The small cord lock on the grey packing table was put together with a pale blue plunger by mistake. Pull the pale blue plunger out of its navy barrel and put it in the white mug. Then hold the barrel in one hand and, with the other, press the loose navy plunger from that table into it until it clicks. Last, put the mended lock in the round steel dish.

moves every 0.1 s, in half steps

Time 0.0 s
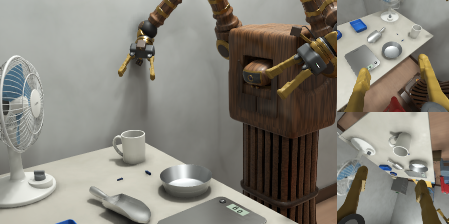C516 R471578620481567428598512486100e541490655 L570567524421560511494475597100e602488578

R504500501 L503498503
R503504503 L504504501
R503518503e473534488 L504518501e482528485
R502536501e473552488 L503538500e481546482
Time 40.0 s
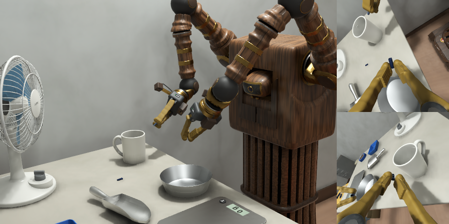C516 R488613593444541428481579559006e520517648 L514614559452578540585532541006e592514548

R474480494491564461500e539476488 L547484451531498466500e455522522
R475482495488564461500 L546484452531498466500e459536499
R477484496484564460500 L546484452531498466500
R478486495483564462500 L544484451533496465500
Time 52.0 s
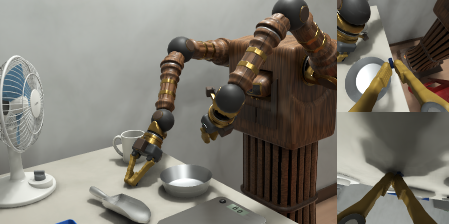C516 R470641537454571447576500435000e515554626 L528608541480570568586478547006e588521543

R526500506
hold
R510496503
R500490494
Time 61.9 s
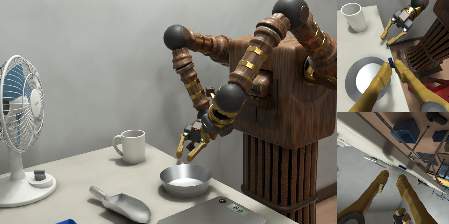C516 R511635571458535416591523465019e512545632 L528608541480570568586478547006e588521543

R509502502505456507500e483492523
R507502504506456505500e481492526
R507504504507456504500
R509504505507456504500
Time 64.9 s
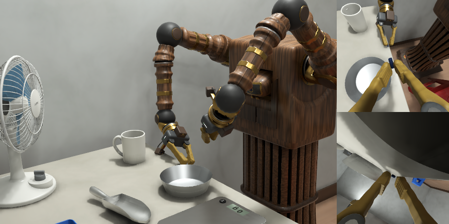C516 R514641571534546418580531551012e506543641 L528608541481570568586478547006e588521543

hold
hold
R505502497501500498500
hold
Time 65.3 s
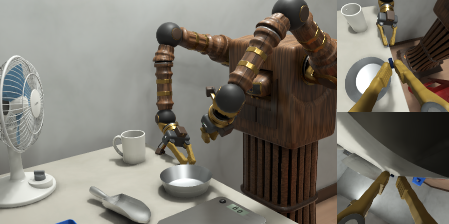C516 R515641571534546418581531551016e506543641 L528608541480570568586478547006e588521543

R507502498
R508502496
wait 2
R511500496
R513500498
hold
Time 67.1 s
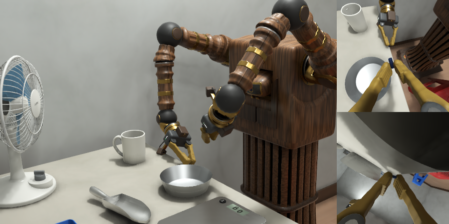C516 R516641571534546418581531550005e506543641 L528608541480570568586478547006e588521543

R502452501502498504500 L495504512
R497436500500492516500 L490508518500502500500
R496438499500486528500 L488508521
R494450500500482537500 L486510522
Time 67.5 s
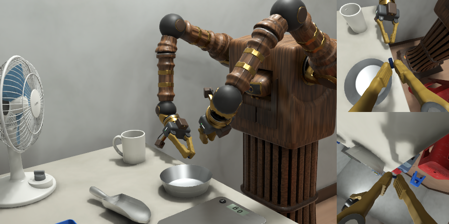C516 R515634571534548419578534553005e510535642 L527609542481570569586478546006e586522544

R493458499499482541500 L485512524500500503500
R494460500498480543500 L485512524
R493462502498480543500 L485512524500502503500
R492462501498480543500 L485512524
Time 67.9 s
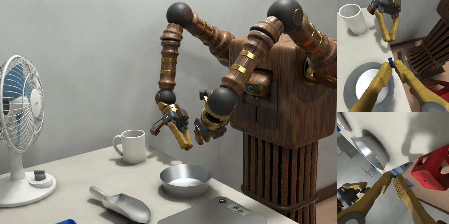C516 R513626571530556423559553561005e517526641 L524612546481570569586479546006e584523545

R492464501501482543500 L485512524499502502500
R492464501501482543500 L485512524
R493464502501480543500 L486512522499500502500
R492462501499480544500e527482496 L487512525
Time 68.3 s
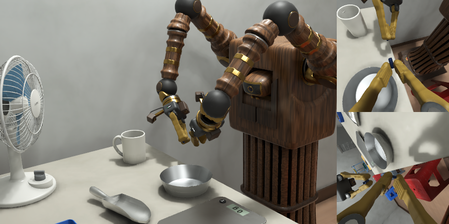C516 R512621571525562425541563566005e525518641 L521614549481570569587479545006e582525546

R492462501498480543500e516484506 L487512525500502503500
R493462499498480543500e516486506 L487512525
R493462502499480541500e520488498 L485510524
R493462499501480543500e526488494 L485510524
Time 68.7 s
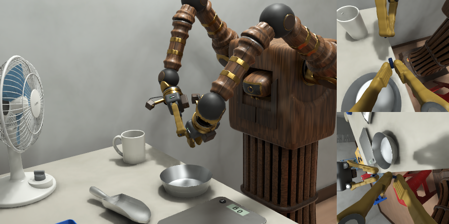C516 R510615570517567427516571569005e530513643 L518616553481570569588480544006e580526547

R493464499499482544500e517490499 L485510524499500502500
R497470495498482543500e507496501 L485512524
R502480488498482540500e502502494 L486512522499502502500
R514502480500486528500e486518483 L489510519
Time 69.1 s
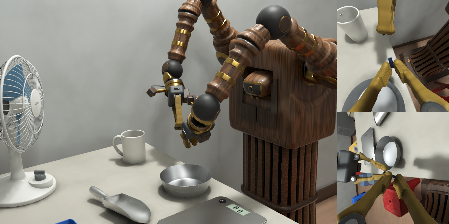C516 R508610570508570429491572569005e535508645 L515618557481570569588481544006e578528549

R523520473e471532475 L491506516
R522524477e464536477
Re469530484 L499502507
hold
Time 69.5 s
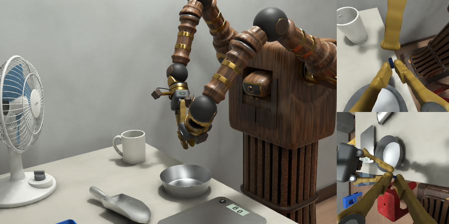C516 R511612565505570429481570568005e535510643 L514620559482570569588481543006e576529550

hold
hold
R508504499502500501500
R511508496503498503500
R514512493e479526482
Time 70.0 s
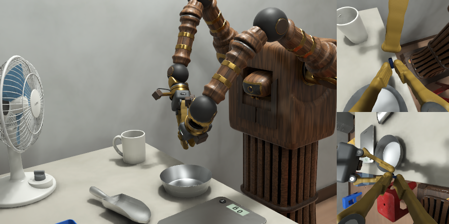C516 R511613565505571430480570569005e535511642 L514620559482570569588481543006e576529550

R512512492503498503500e472526487
R511510496503500503500e469526490
Re472522492
hold
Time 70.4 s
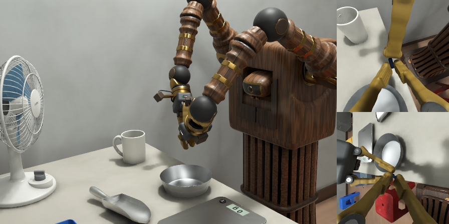C516 R512614563504572431479568570005e534512641 L514620559482570569588481543006e576529550

hold
R506500502
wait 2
R507502501
hold
R508504499
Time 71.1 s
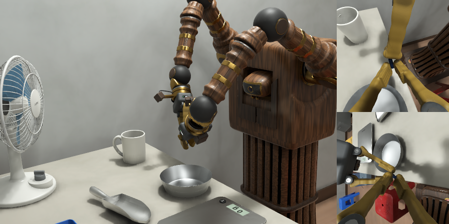C516 R512615563504572431479568570005e534512641 L514620559482570569588481543006e576529550

R510504498
R510506498
R511506496
hold
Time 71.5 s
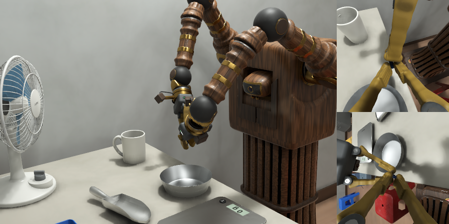C516 R513615562504572431479568570005e535512640 L514620559482570569588481543006e576529550

hold
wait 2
R509502502
R510504501
hold
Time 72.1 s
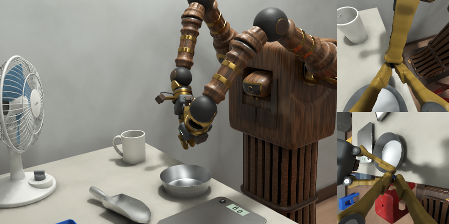C516 R513616562504572431479568570005e535512639 L514620559482570569588481543006e576529550

R509502502500500500512
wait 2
R506500502
hold
R503496505
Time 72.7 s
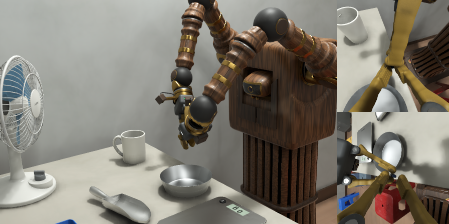C516 R513616562504572431479568570018e535513639 L514620559482570569588481543006e576529550

R499492510 L503498503
R497488516
R496486517
R498488514
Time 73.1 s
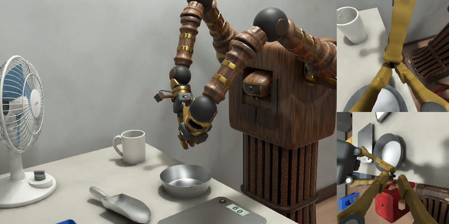C516 R512614563504572431479568570018e534511641 L514620559482570569588481543006e576529550

R502494510
hold
hold
hold
R506504505496494502482 L502502504496498507500
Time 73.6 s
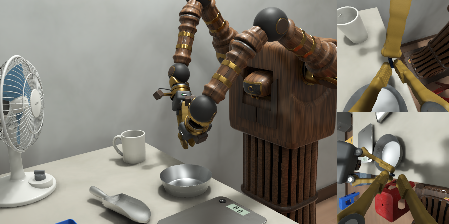C516 R511613564504572431479568570018e534511643 L514620559482570569588481543006e576529550

R505508510490490505500 L500506506491498514500
R504514514484488510500 L501510508485498521500
R504516517481486516500 L499512510481496526500
R504518517479486519500e473536477 L500514513478496529500
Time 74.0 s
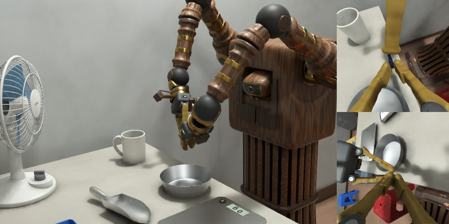C516 R511615565505568427472571564000e534512641 L513621560474573564589493545006e579526550

R504518517479484522500e460538485 L498516512477496530500e502500494
R501520517479484522500e455542485 L498516512475496529500e505504488
R501518517479484522500e451542490 L498516512475496529500e507508480
R503518518481486523500e447544495 L501514511477494530500e514514465
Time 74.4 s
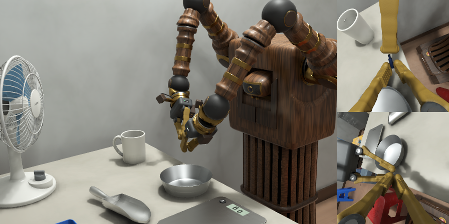C516 R511618568504559420458574552000e530516639 L512624562460575553587514547006e583523548

R504518517481486523500 L501516511478494529500e519524450
R504518517481484523500 L500516513478494529500
R504520517483484523500 L501518514478496529500
R503518515483484523500 L504522519480498527500
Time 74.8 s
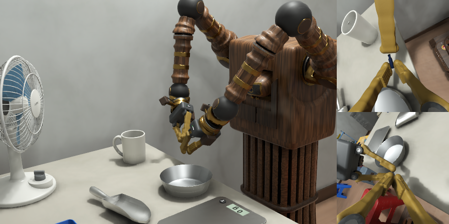C516 R511622571504551414444572540000e526521638 L512627564446573542582534546006e590526536

R504518517483486523500 L508522522478498526500e572658356
R503518515483486523500 L505518512477496528500e573688373
R503518515485486524500 L500510503477494530500e557680414
R501520517485484524500 L496512502476494532500
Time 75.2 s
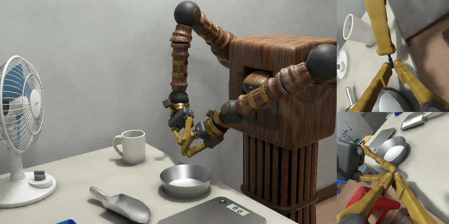C516 R511625573505544410432567529000e522526635 L512630566435568533575551542006e604554514

R503524518487484525500 L496516505476494532500
R501536514492486519500 L497530503481494526500
R502548510497488513500 L499542504489496517500
R502548504500492506500 L500544503495498509500
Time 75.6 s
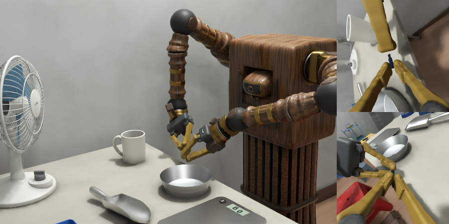C516 R511630575508539408422560519000e518533633 L511635567425561523565566537006e608572510

R504540501e470554495 L503540503
R504524498e475536502 L503532503
L503528503
L503520503
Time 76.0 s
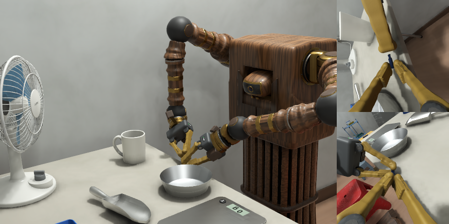C516 R511636575509540409421559517000e515538633 L511640567423560523564568537006e609578510

L503520503
R502500501
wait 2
R502500494
R502500488
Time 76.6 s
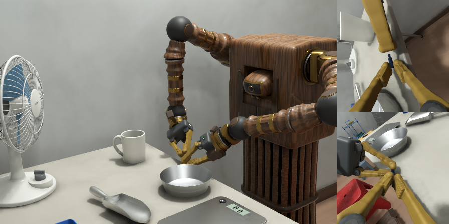C516 R511636575509540409421559518000e515538633 L511640567423559523563568536006e609578510

R503502484
R503504484
R503506484
R502506486
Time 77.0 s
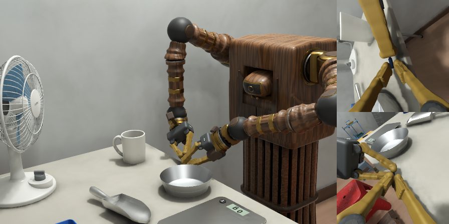C516 R511636573509540409421559518000e516539632 L511640567423559523563568536006e609578510

R503504487
R503504487
hold
hold
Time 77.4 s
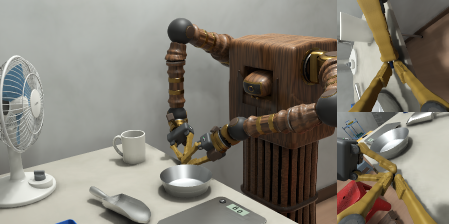C516 R511637571509540409421559518003e516540631 L511640567423559523563568537006e609578510

hold
hold
R503500497
hold
R501502496
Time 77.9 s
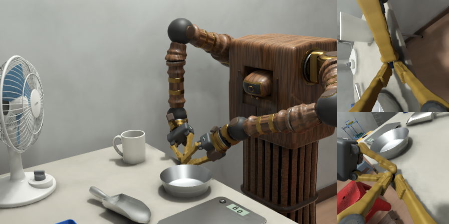C516 R511637571509540409421559518005e516540631 L511640567423559523563568536006e609578510

R503500497
R502498501
R501496508500498500510
R500492518500498500508
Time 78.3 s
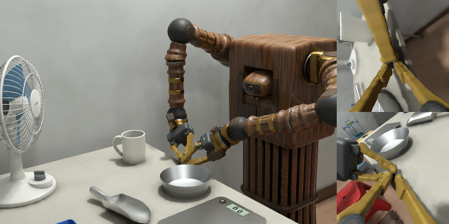C516 R511637571510540409421559517005e516539631 L511640567423559523563568536006e609578510

R498488530
R496484536
R496484536
R499488526
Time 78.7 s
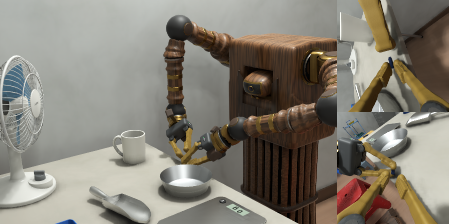C516 R511634577510540409421559517014e515537634 L511640567423559523563568536006e609578510

R501494514
hold
hold
hold
R500496506498502499500 L503494503
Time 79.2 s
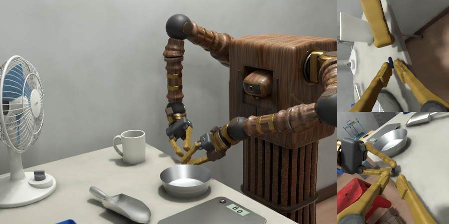C516 R511634578510540409421559517014e514536635 L511640567423559523563568536006e609578510

R500492513497502500500 L503464503
R499486520494504500500 L503420500500498497500
R501482527494504500526 L504386495501498496500
R500480531494504500500 L504400477504494483500
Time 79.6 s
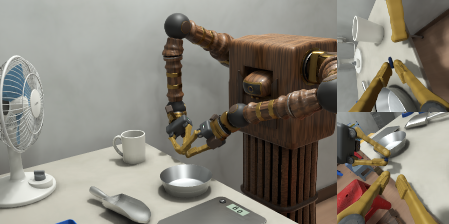C516 R510632581508538408422560517017e513535636 L511627566424561522564567537006e609569510

R498480530494504500500 L504432459509488471500e481366526
R500480531493504502500 L502464444512484461500e475372536
R501480530493504502500 L503482437512480458500e471390541
R500480531493504502500 L501490433514478459500
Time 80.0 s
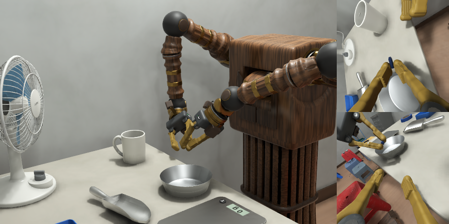C516 R510629586506534406421559517040e512534640 L511621556436574521573549547006e609548513

R500480531494504500500 L500492432514478459500
R498480530494504500500 L501494433514480459500
R501480530494504500500 L505496436515480458500
R498478530493504502500 L506496437516480456500
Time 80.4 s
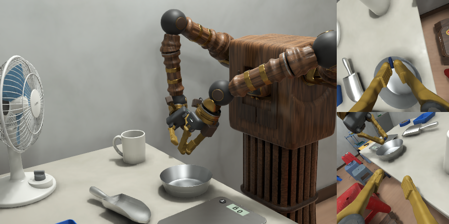C516 R509626590503532405422560517040e510532643 L510620546451585520576531558006e607542516

R500480531493504502500e490500512 L506498437516480456500
R498480530493504502500e491502511 L505506439515482458500
R501482530494504500500 L504520443514484462500
R499484526494504500500 L504538461510488472500
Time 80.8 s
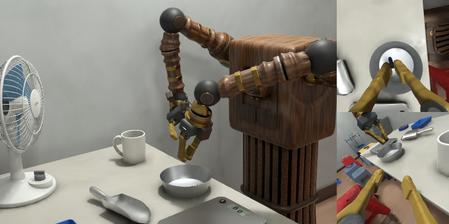C516 R508622596500528404421559517040e509531646 L510622534472593524573504568006e602547516

R500486521 L504550480
L505542494
L504524498498498499500
hold
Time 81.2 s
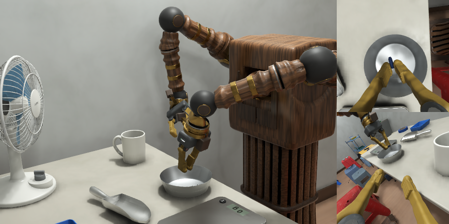C516 R508621598500527404422560517040e509530648 L510628532476594525572500570006e599552517

L503500503
hold
R503500503
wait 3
R505500504
hold
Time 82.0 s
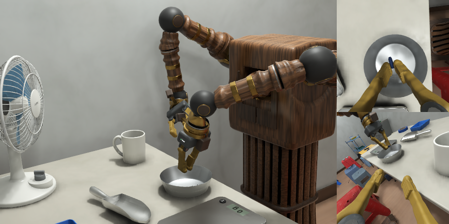C516 R508621598500527404422560517040e509530648 L510628532476594525571500570006e599552517

hold
hold
L507508498492500494500
R502498501 L510518495486500486500
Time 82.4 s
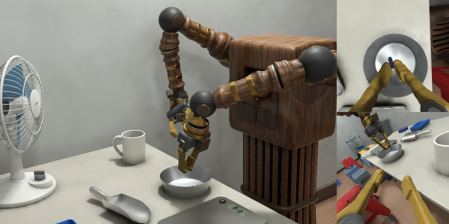C516 R508621598500527404422560517040e508531648 L511629532476594524571500570006e598551517

L512532492475500477500
L513540490471500473500
L515550492474500475500
L511554493481500482500
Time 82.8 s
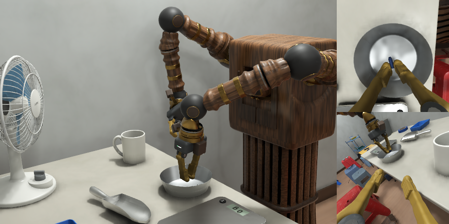C516 R508621598500527404422560517040e509530648 L512636530491599510572500570006e591550522

L510546498489500491500
L506530500
hold
L503502503498500499516
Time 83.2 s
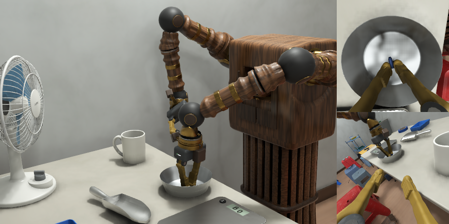C516 R508621598500527404422560517040e509530648 L513641530494600506571500570006e587553524

hold
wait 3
L504500501
hold
hold
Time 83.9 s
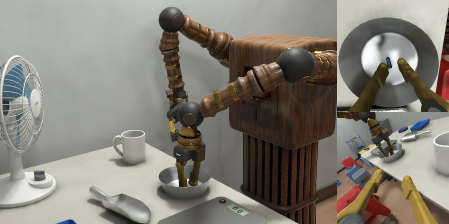C516 R508621598500527404422560517040e509530648 L513641530494600506571500570022e587553524

L504474501
L504444501500500503500
L506404500503500505500
L511384499506500508518e521464497
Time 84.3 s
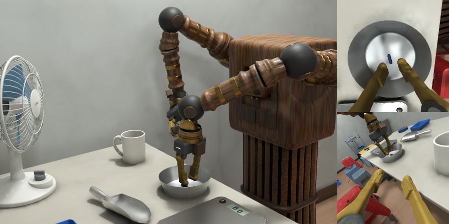C516 R508621598500527404422560517040e509530648 L513634530493600507572500570022e589549523

L521386494516500516500e544472479
L531402492525500523500e565490463
L539420488532500530500
L541428485535500533500
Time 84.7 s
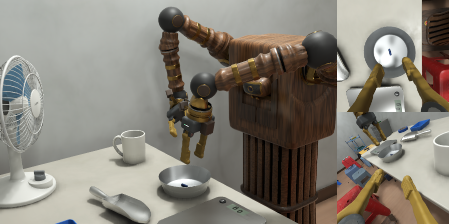C516 R508621598500527404422560517040e508530648 L516617528482597518571500570040e603543518

L541432485535500533500
L540434487533500533500
L536442488529500527500
L528454492523500522500
